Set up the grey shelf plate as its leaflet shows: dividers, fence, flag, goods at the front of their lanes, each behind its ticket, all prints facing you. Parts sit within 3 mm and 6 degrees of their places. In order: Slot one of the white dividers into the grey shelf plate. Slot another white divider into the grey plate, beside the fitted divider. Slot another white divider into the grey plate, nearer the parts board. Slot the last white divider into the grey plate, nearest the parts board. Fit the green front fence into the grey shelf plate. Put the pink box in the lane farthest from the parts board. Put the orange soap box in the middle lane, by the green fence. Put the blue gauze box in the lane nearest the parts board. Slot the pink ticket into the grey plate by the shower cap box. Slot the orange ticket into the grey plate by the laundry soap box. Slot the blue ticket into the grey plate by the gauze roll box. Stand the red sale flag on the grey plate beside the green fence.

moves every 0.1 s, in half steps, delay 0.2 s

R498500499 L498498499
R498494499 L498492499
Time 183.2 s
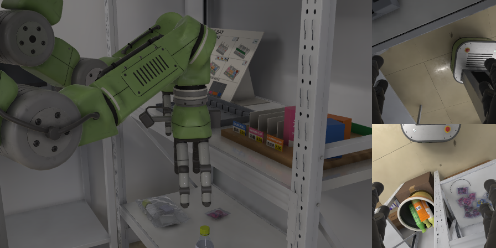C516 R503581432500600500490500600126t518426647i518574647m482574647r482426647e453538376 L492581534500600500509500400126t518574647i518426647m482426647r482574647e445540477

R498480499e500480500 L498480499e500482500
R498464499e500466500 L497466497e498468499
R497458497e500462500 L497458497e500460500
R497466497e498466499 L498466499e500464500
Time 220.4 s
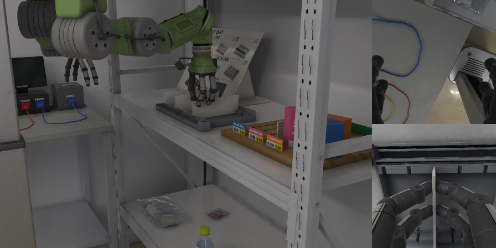C516 R513577583502600499452502588000t518494646i518507646m482507646r482494645e469521519 L397572664501600500572500431126t518574647i518426647m482426647r482574647e400528589

R499506496
hold
R498498498
hold
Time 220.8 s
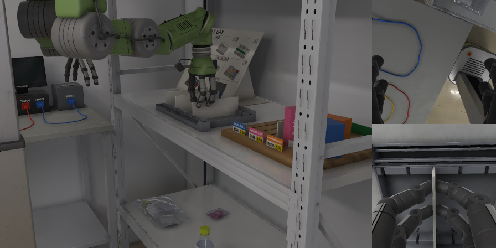C516 R513578583502600499452502588000t518494646i518507646m482507646r482494645e469521519 L397572663501600500572499431126t518574647i518426647m482426647r482574647e400528589

hold
hold
hold
hold
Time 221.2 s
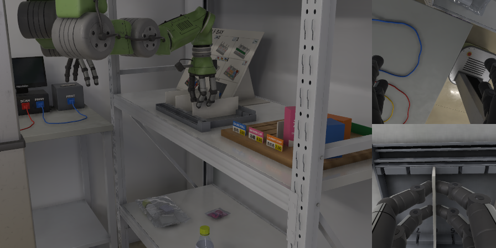C516 R513578583502600499452502588000t518494646i518507646m482507646r482494645e469521519 L397572664501600500572499431126t518574647i518426647m482426647r482574647e400528589

R499498496t500523486i500466477m500467478r500532478
R499496496t500507497i500489495m500489495r500511495
Rt500499500i500501500m500501500r500499500
Rt500499500i500501500r500499500
Rt500499500i500501500m500501500r500499500
Rt500498499i500501499m500501499r500499499
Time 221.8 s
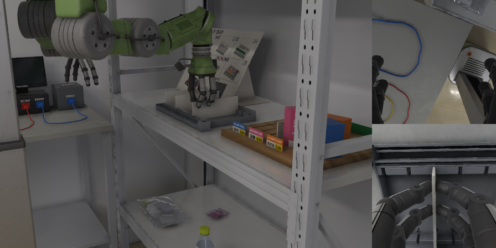C516 R513577583502600499452502588000t518493646i518508646m482508647r482492646e469521519 L397572664501600500572499431126t518574647i518426647m482426647r482574647e400528589

Rt500495499i500505499m500505499r500495499
R500496498t500494500i500506500m500506500r500494500
R500480498i500504501m500505501r500495501
R501462496m500502501
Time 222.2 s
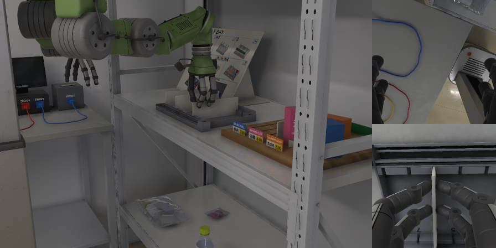C516 R513577583502600499452502588005t518489646i518511646m482511646r482490646e469521519 L397572664501600500572500431126t518574647i518426647m482426647r482574647e400528589

R505460493502500500500
R514468488
R536480473
R560492460500500498500
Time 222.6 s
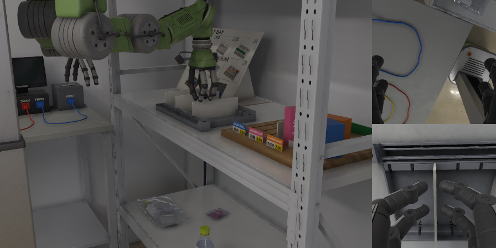C516 R514571582502600500452501588014t518485646i518515647m482515647r482485646e469518519 L397572664501600500572499431126t518574647i518426647m482426647r482574647e400528589

R578496450
R587496443502500498500
R591496442
R591496442503500496500
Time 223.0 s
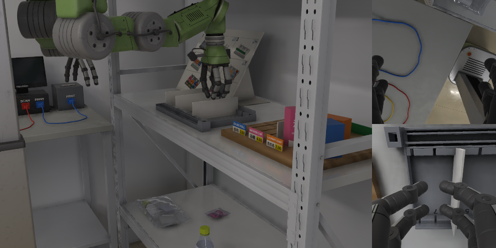C516 R526568575503600500452501588014t518485646i518515647m482515647r482485646e474517517 L397572664501600500572499431126t518574647i518426647m482426647r482574647e400528589

R589496442
R589496442501500496500
R589494442501500496500
R589496442501500496500
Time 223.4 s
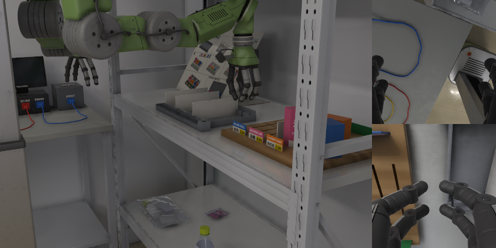C516 R548568561504600502452500588014t518485646i518515647m482515647r482485646e486516514 L397572663501600500572499431126t518574647i518426647m482426647r482574647e400528589

R591496442503500496500
R591496442503500496500
R589494442
R589494442501500496500
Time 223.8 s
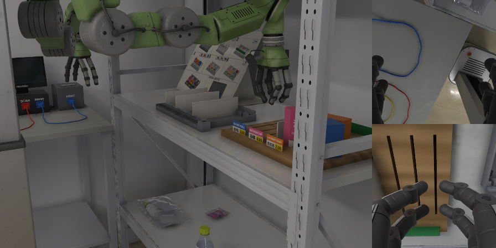C516 R566567551505600503452500588014t518485646i518515647m482515647r482485646e495514512 L397572663501600500572499431126t518574647i518426647m482426647r482574647e400528589

R580496449503500494500
R567498457
R545506470
R525512483
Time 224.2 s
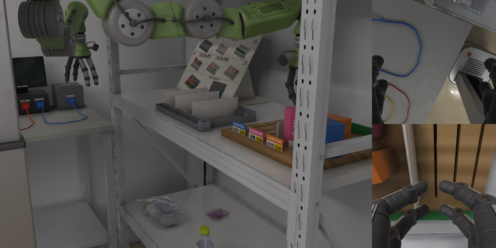C516 R585567539506600504452499588014t518485646i518515647m482515647r482485646e509509509 L397572663501600500572500431126t518574647i518426647m482426647r482574647e400528589

R507512495
hold
hold
hold
